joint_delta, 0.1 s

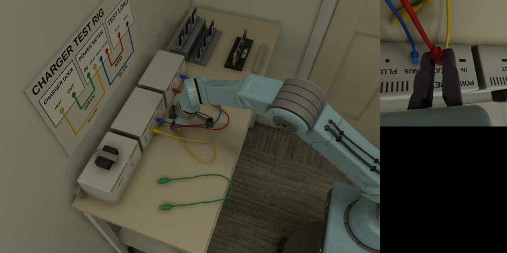R joints 0 48 -19 81 34 47 -79, 723 -82 75, 38 17 -91, -41 91 0, 11. Torso joints 458. Camera 427 465 967, 23 -52 -82, -93 -36 -3

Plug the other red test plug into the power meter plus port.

R496522460468510503571489
